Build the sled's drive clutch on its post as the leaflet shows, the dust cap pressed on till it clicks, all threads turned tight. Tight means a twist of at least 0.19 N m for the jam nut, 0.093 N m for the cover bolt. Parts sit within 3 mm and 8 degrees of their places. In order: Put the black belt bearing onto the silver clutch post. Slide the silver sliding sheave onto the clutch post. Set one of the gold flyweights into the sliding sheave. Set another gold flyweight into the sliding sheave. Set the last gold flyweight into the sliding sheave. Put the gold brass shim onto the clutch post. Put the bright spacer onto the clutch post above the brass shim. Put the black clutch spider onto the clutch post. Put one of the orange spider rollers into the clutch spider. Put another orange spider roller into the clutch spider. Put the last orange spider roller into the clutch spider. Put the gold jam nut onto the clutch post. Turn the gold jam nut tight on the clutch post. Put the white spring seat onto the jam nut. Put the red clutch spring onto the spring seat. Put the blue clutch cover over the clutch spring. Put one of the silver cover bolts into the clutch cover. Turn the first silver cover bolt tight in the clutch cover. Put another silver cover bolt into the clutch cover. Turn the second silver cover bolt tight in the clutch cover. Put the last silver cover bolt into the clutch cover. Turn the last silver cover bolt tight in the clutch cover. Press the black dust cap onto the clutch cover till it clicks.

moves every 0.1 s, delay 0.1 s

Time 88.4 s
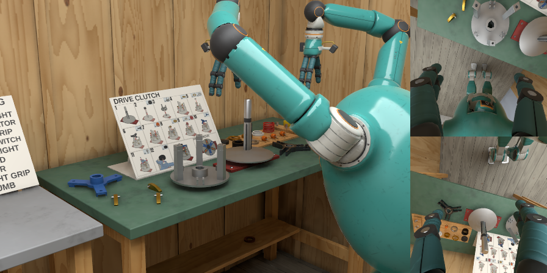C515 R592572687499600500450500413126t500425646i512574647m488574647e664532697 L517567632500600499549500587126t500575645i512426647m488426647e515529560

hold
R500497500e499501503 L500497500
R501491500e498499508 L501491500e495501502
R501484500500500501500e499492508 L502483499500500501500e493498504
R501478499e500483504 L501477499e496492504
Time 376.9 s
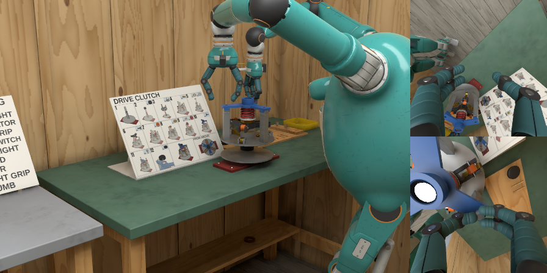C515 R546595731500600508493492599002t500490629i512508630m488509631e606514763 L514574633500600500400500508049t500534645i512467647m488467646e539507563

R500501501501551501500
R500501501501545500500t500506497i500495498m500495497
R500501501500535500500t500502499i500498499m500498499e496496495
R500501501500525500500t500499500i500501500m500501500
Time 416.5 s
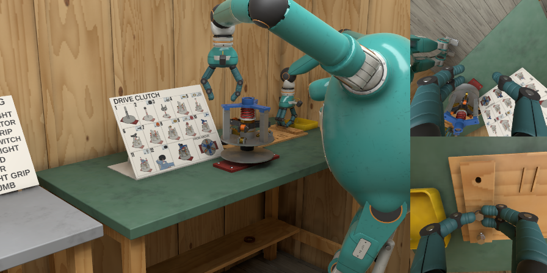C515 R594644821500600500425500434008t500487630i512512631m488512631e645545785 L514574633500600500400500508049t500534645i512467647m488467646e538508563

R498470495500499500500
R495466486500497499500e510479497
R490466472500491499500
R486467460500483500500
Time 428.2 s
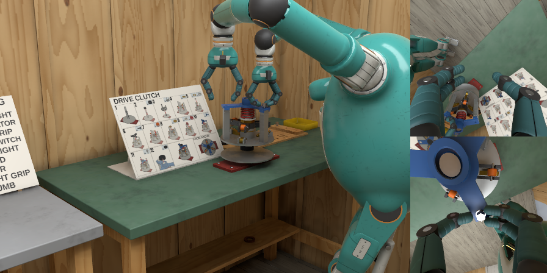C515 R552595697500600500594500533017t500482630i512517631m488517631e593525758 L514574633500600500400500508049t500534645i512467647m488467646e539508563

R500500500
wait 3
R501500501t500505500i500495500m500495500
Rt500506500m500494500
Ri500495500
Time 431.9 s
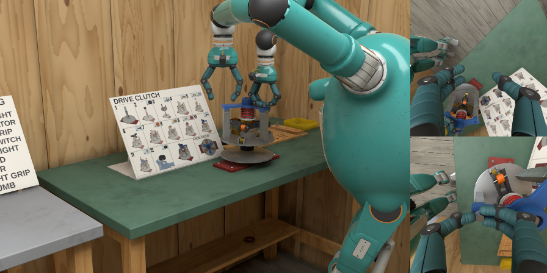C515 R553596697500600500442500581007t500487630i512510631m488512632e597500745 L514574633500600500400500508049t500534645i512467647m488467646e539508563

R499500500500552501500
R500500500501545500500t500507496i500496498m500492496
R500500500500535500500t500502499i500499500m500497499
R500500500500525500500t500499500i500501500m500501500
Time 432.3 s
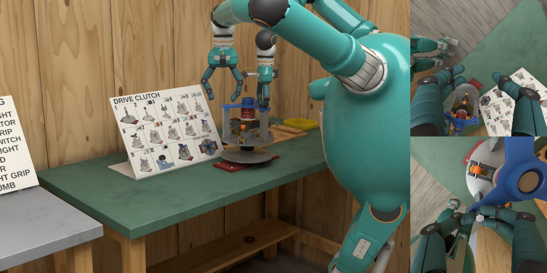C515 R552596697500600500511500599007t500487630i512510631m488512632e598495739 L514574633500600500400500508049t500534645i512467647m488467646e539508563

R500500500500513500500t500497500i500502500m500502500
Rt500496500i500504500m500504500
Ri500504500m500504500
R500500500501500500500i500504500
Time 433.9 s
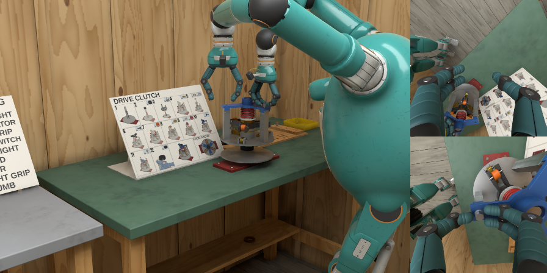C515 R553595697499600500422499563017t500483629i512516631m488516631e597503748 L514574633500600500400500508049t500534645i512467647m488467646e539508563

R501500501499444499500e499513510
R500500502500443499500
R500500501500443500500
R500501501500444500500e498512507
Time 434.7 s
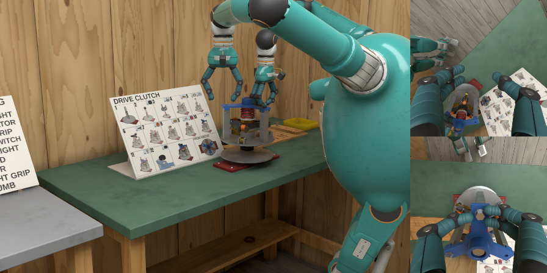C515 R553595698500600500449500414017t500483629i512516631m488516631e596514755 L514574633500600500400500508049t500534645i512467647m488467646e539508563

R499501500500444499500e497510503
R498500500500443499500
R499500499500443500500e498508502
R499500499500444500500
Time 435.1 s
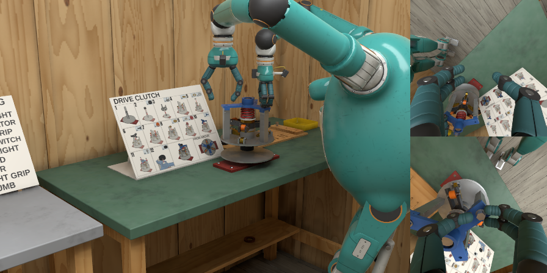C515 R553595698500600500531500405017t500483629i512516631m488516631e595519757 L514574633500600500400500508049t500534645i512467647m488467646e539508563

R499499499500444500500
R499501499500444499500e497509502
R499501499500444499500
R500500499500449500500
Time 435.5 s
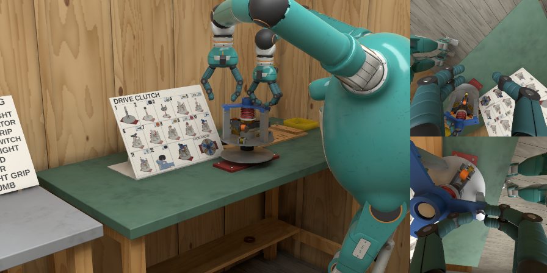C515 R552595698500600500592500461017t500483629i512516631m488516631e594523758 L514574633500600500400500508049t500534645i512467647m488467646e539508563

R500500499500456500500e499505502
R500501499500465500500
R500501500500475500500
R500500500500487500500
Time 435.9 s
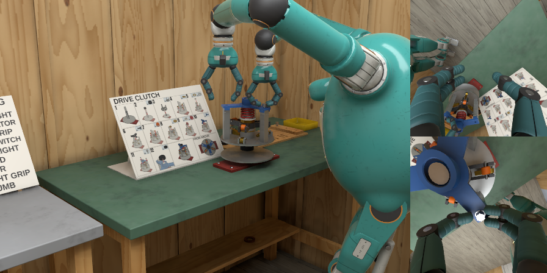C515 R552596697500600500598500521017t500483629i512516631m488516631e593526759 L514574633500600500400500508049t500534645i512467647m488467646e539508563

R500500500500496500500
hold
hold
Rt500505500i500495500m500495500
hold
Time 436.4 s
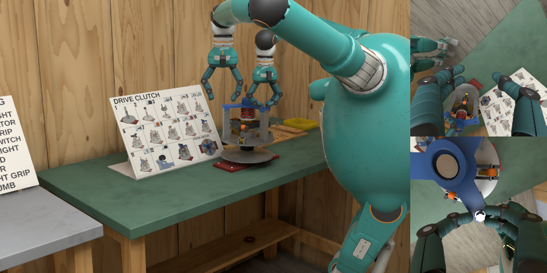C515 R552596697500600500596500529017t500483629i512516631m488516631e593526759 L514574633500600500400500508049t500534645i512467647m488467646e539508563

Rt500505500i500495500m500495500
Rt500504500i500494500m500500499
Rt500498500i500499499m500499499
Rt500501498i500497498m500496498
Rt500504496i500496496m500493497
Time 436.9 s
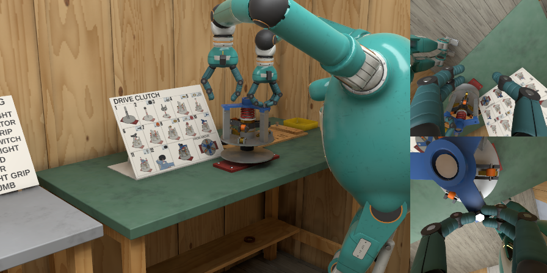C515 R552596697500600500596500528009t500487630i512511632m488514631e593526759 L514574633500600500400500508049t500534645i512467647m488467646e538508563

Rt500504497i500496497m500494497
hold
Rt500504498
R500499500500505500500t500505498i500495498m500495498
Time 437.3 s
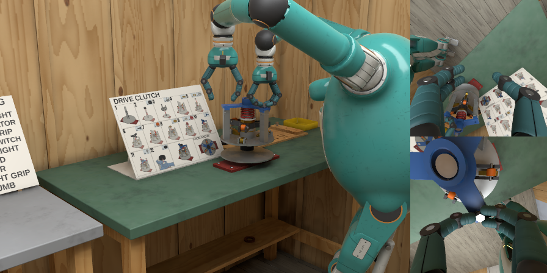C515 R552596697500600500596500528007t500487628i512511631m488512631e593526759 L514574633500600500400500508049t500534645i512467647m488467646e539508563

R500499501500514500500
R500499501500525500500e502493498
R500499501500535500500
R500499501500544500500t500506497i500494497m500493497
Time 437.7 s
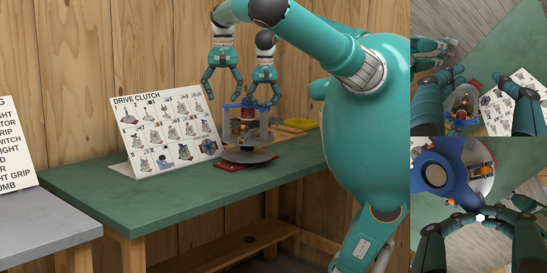C515 R552596698500600500600500493007t500488629i512511631m488512631e594524758 L514574633500600500400500508049t500534645i512467647m488467646e539507563

R500500501500552500500t500505497i500495497m500494497e501492498
R500500501500555500500t500506496i500494496m500493496
R500500501500556501500t500507496i500493496
R500500501501557501500m500492496e502489497
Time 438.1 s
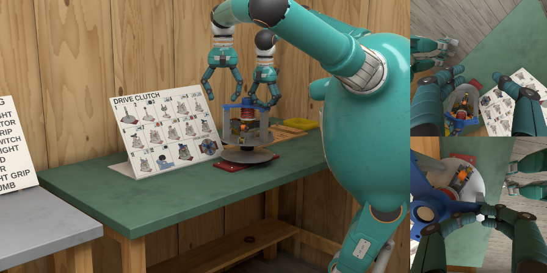C515 R553596698500600500563500423006t500488629i512511631m488512631e595521758 L514574633500600500400500508049t500534645i512467647m488467646e539508563

R500500501500556500500
R501500501500556500500t500508496i500492496e502489496
R501500501500557500500
R501500500501557500500
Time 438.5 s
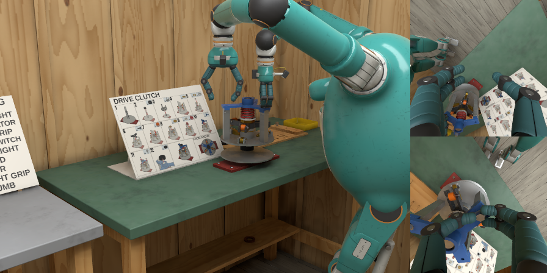C515 R553596698500600500483500401006t500488629i512511631m488512631e595516756 L514574633500600500400500508049t500534645i512467647m488467646e539508563

R500500500500557500500e502488494
R500500500500556501500
R500500500501556501500
R500500500500557500500e501488493
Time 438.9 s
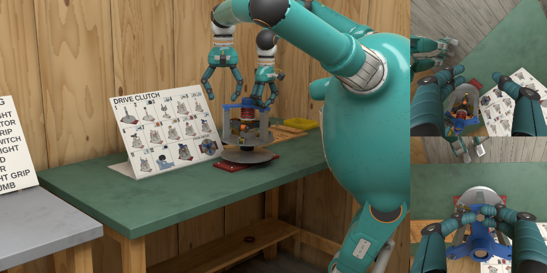C515 R553596698500600500415500448006t500488630i512511632m488512632e596512753 L514574633500600500400500508049t500534645i512467647m488467646e539508563

R500500500500557500500
R500500500500556501500
R500500500501556501500e502487490
R499500500501557500500
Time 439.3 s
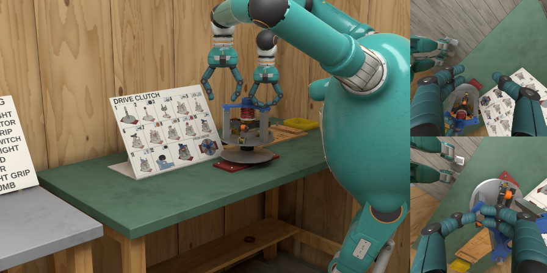C515 R553596697500600500405500530006t500488630i512511632m488512632e596506750 L514574633500600500400500508049t500534645i512467647m488467646e539508563

R499500500500557500500e501486488
R499500500500557501500
R499500500501556501500
R499500500501553501500e502484484
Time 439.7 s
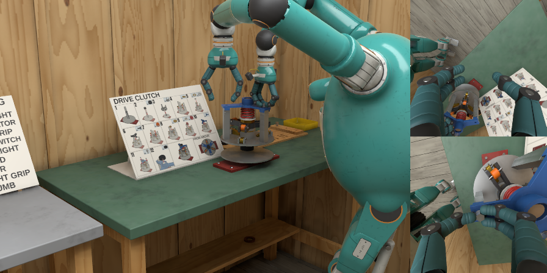C515 R553596697500600500461500592006t500488630i512511632m488512632e597500745 L514574633500600500400500508049t500534645i512467647m488467646e538508563

R499500500500548500500
R499500500500540500500t500507495i500493495
R499500501500530500500t500502497i500498497m500497497
R500500500501519500500t500497499i500503498m500502498
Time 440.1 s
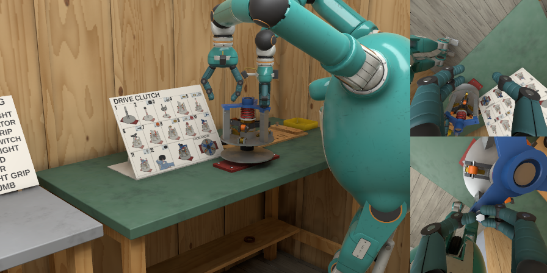C515 R553596697500600499521501598006t500488629i512510631m488511632e598496740 L514574633500600500400500508049t500534645i512467647m488467646e539508563

R500500500501508500500t500496500i500505499m500504499
Rt500495501i500506500m500505500
Rt500497501i500505500
R500499500500500500500m500503500
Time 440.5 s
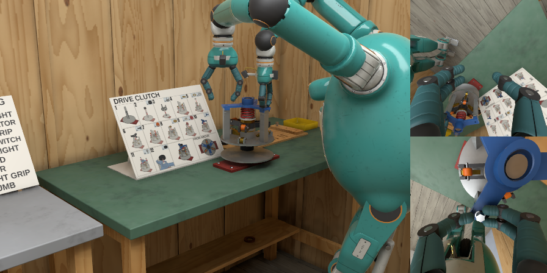C515 R553596697500600500528500596015t500483629i512516631m488516631e598495739 L514574633500600500400500508049t500534645i512467647m488467646e539507563

R500500500500495500500t500499500
R500500500500486500500
R501500500500475500500m500500499e500505507
R501499500500465500500m500499500
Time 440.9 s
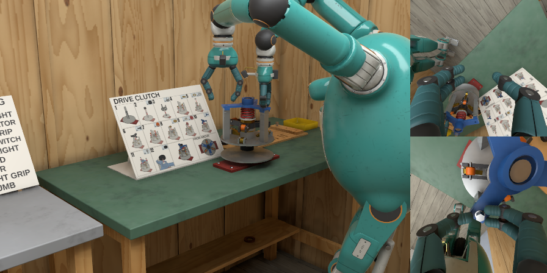C515 R553596697500600500508500600017t500483629i512517630m488517631e597497741 L514574633500600500400500508049t500534645i512467647m488467646e539508563

R501499500499456500500
R501500501499449499500e499512513
R501500501500446499500
R501500501500444500500
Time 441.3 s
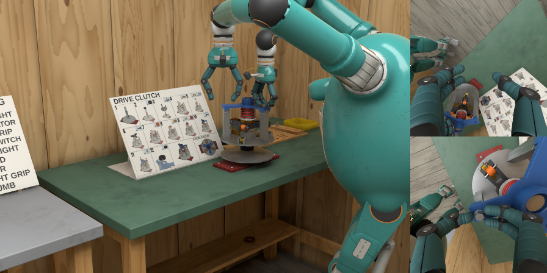C515 R553596697500600500438500579017t500482629i512517630m488516631e597502746 L514574633500600500400500508049t500534645i512467647m488467646e538508563

R501500501500444500500e500513512
R501500501500444499500
R500500501500444499500e499512509
R500501501499444499500
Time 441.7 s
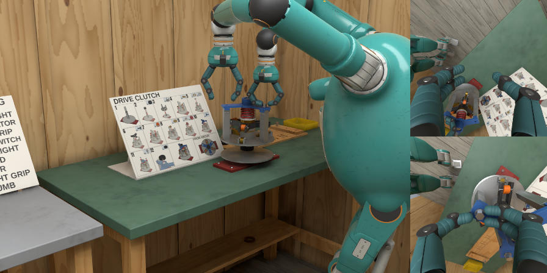C515 R553596698500600500400500505017t500482629i512517630m488516631e596508751 L514574633500600500400500508049t500534645i512467647m488467646e539508563

R499500501499444500500e499511507
R499500502500444500500
R500500501500444499500
R500500501500444499500e498511505
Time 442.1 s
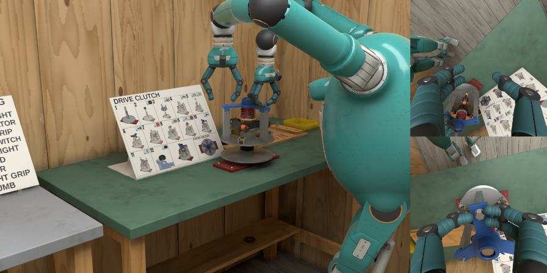C515 R553596698500600500430500428017t500482629i512517630m488516631e596513755 L514574633500600500400500508049t500534645i512467647m488467646e539508563

R499500501500444500500
R498500500500444500500e499509504
R499500500500444499500
R499500499500444499500e498509503
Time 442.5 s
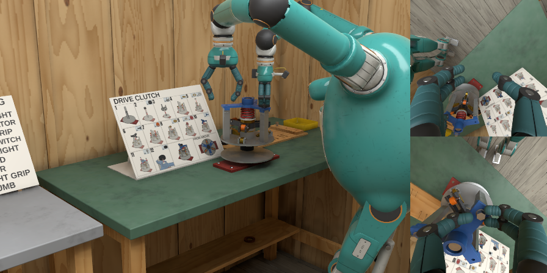C515 R553595698500600500508500400017t500482629i512517630m488516631e595518756 L514574633500600500400500508049t500534645i512467647m488467646e539507563

R499501499500444499500
R499500499500444500500e498508503
R499500499499444500500
R499500499499444499500e498508503
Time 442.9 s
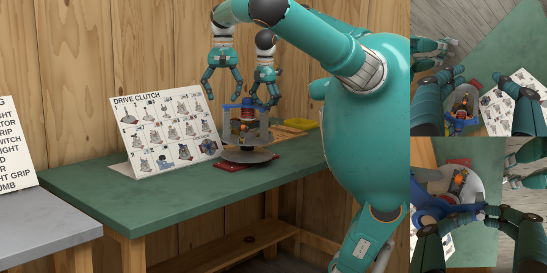C515 R552596698500600500580500440017t500482629i512517630m488516631e594522758 L514574633500600500400500508049t500534645i512467647m488467646e539508563

R499500500500447499500
R500501499500452500500
R500501499500461500500e500505501
R500501499500470500500
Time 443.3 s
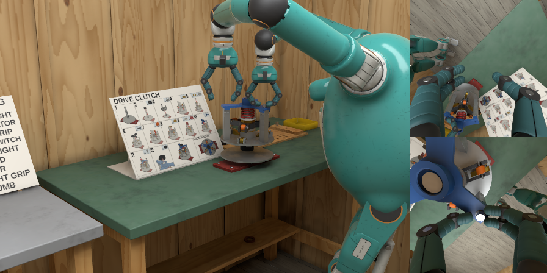C515 R552596698500600500600500508017t500482629i512517630m488516631e594525758 L514574633500600500400500508049t500534645i512467647m488467646e539508563

R500500500500481500500
R501501500500492500500
hold
hold
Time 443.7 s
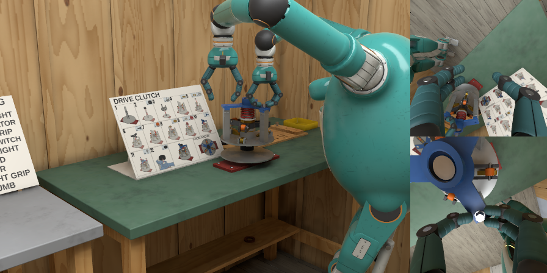C515 R552596698500600500597500525017t500482629i512517630m488516631e594526759 L514574633500600500400500508049t500534645i512467647m488467646e539507563

R500500500
Rt500505500i500495500m500495500
hold
Rm500495500
Rt500503500i500495500m500500499
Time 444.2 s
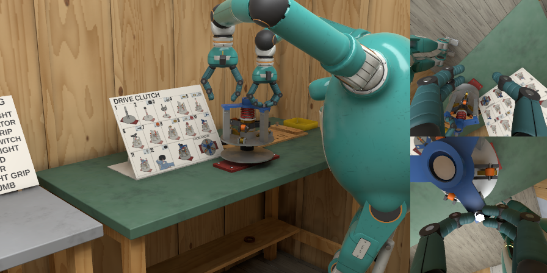C515 R552596698500600500597500525009t500487630i512512631m488514631e594526759 L514574633500600500400500508049t500534645i512467647m488467646e539507563

Rt500498500i500495500m500500499
Ri500495500
Ri500494500
Ri500494499
Rt500502499i500498498m500498499
Rt500505498i500497497m500496498
Rt500509496i500494495m500493497
Rt500508496
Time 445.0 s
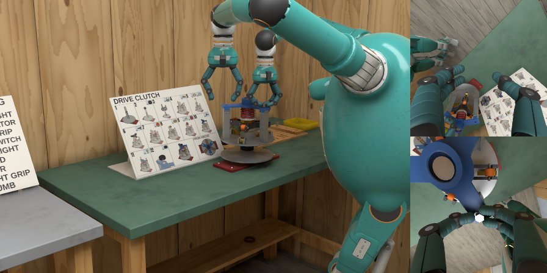C515 R552596698500600500597500525007t500487629i512508631m488514631e594526759 L514574633500600500400500508049t500534645i512467647m488467646e539507563

R499500500500505500500t500506497i500495496m500494497
R499500500500514500500
R500500500500525500500
R500500500500535500500i500494496m500493497e501493498
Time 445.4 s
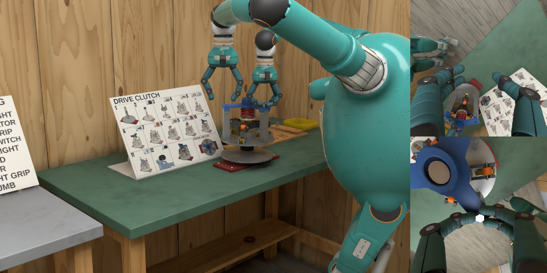C515 R552596698500600500600500504007t500487629i512509631m488514631e594526759 L514574633500600500400500508049t500534645i512467647m488467646e539507563

R500500501500543500500t500506497
R500500501501551500500t500507497i500493496m500492497
R500500501501555500500t500508496m500491496e501490497
R500500501500556501500i500492495
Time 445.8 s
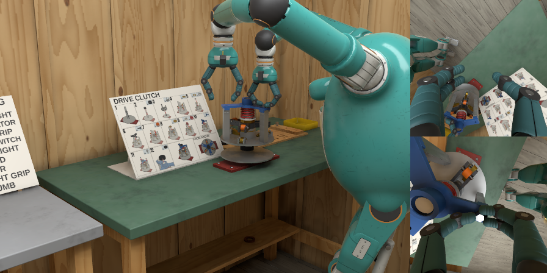C515 R553596698500600500577500436007t500487629i512509632m488514631e594522758 L514574633500600500400500508049t500534645i512467647m488467646e539507563

R500500501500556501500
R500500501500556500500e501490496
R500500501501556500500
R500500500501556500500
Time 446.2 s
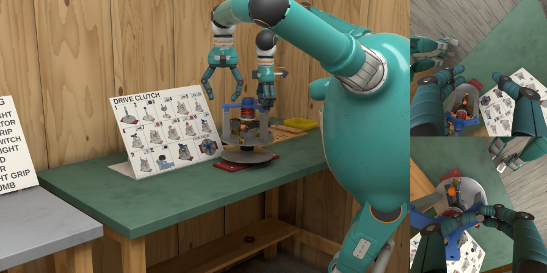C515 R553596698500600500502500400007t500487629i512509632m488514631e595518756 L514574633500600500400500508049t500534645i512467647m488467646e539508563

R500500500500556500500e502489495
R500500501500556501500
R500500501501557501500
R500500501500557500500e501489494
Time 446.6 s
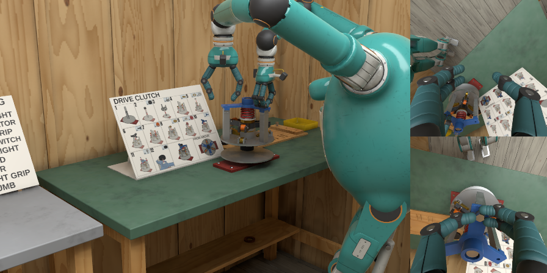C515 R553596698499600500426500433007t500487629i512509632m488514631e596513754 L514574633500600500400500508049t500534645i512467647m488467646e539507563

R500501501500556500500
R500501501500556500500e501488492
R500500501500556500500
R499500501501556500500
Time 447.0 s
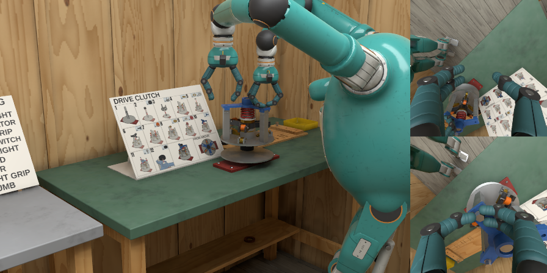C515 R553596697500600500401500511007t500487629i512509632m488514631e596508751 L514574633500600500400500508049t500534645i512467647m488467646e539508563

R499501501501556500500e501487490
R499501501500556501500
R499500501500557501500
R499500501501557500500e501486487
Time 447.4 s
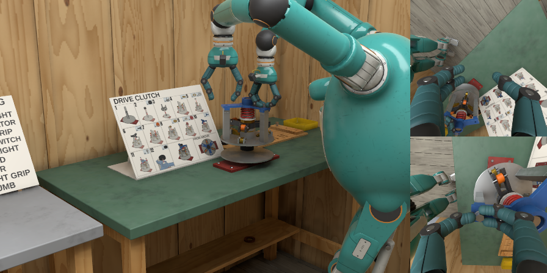C515 R553596697500600500443500582007t500487629i512508632m488514631e597503747 L514574633500600500400500508049t500534645i512467647m488467646e539508563

R500500501501553500500
R500500501501547501500
R500500501500539501500t500504498i500496498m500495498e502488488
R499500500500530500500t500499500i500499500m500499500
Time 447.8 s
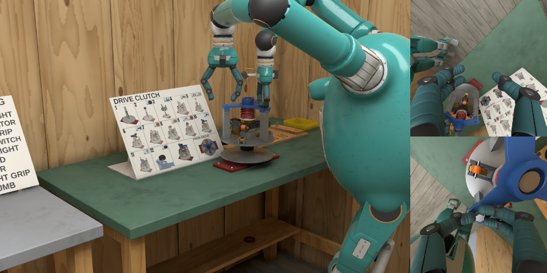C515 R553596697500600500511500599007t500487629i512508632m488514631e597497741 L514574633500600500400500508049t500534645i512467647m488467646e539508563

R500500500500519500500t500498500i500502500m500502500
R500500500500508500500t500497500i500503500m500503500
R500500500500502500500t500496500i500505500m500504500
Rt500498500
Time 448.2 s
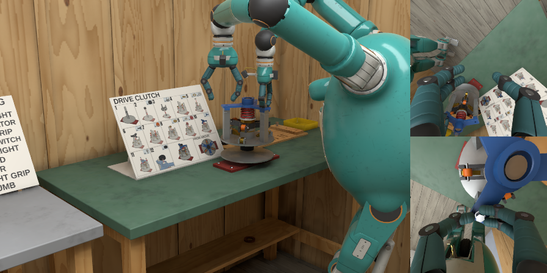C515 R552596697500600500528500596011t500484630i512510632m488516631e597496740 L514574633500600500400500508049t500534645i512467647m488467646e539508563

Rt500499500i500504500m500501500
R501500500500495500500t500499500i500505500
R501500500500486500500i500505499
R501500500500474500500m500499499
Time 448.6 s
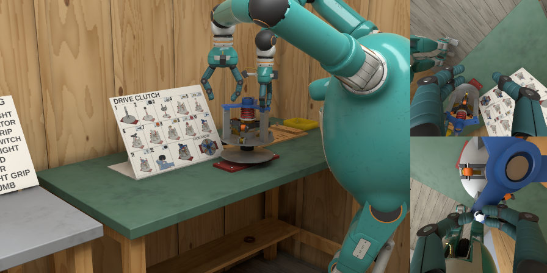C515 R553596697500600500519500598016t500483629i512515631m488517631e597497741 L514574633500600500400500508049t500534645i512467647m488467646e539508563

R500499500500464500500i500502499
R501499500500456499500e499510510
R501500500500449499500
R501500501499445500500
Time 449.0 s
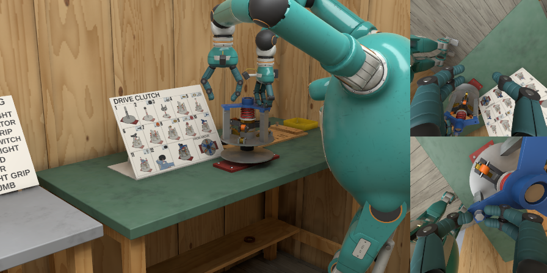C515 R553596697500600500455500589017t500482629i512517631m488517631e597501745 L514574633500600500400500508049t500534645i512467647m488467646e539507563

R501501501499443499500e499513513
R501500501500443500500
R501500501500443500500
R500499501500443500500e500512509
